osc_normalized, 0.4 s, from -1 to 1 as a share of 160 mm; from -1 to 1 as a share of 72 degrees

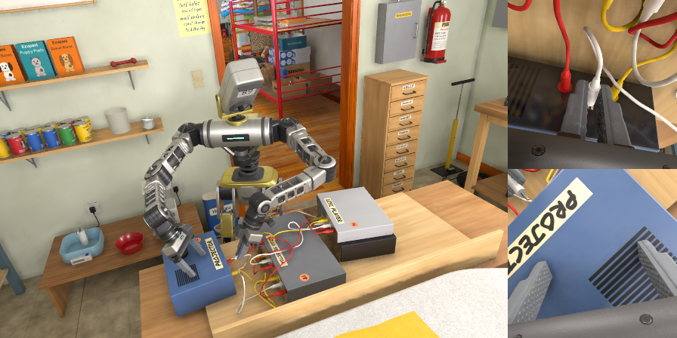R 614 -74 121, 3 48 -88, 100 -8 -1, 88. L 540 55 87, 21 -40 -89, 89 46 0, 11. Base. Camera 1423 295 897, -87 -15 -47, -12 99 -10

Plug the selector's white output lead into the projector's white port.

[0.000, 0.000, 0.000, 0.000, 0.000, 0.000, -0.61, 0.009, -0.014, -0.011, 0.081, 0.039, 0.000, 1.00, 0.000, 0.000, 0.000]
